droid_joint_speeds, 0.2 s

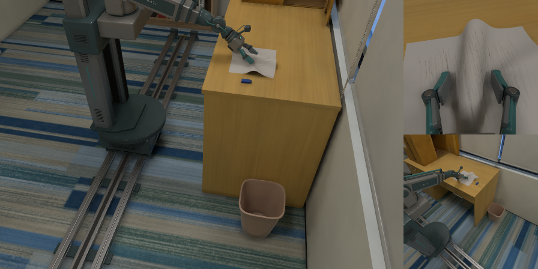R joints 2 72 26 14 -19 -20 -157, 704 -44 767, 79 -13 -60, -17 -99 0, 64. Torso joints 567. Base. Camera 716 -1536 1674, -12 71 -70, 98 18 1

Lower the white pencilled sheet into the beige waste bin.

[-0.08, 0.02, 0.000, 0.000, -0.11, -0.05, 0.14, 0.42, 0.000, 0.000, 0.000, 0.00]
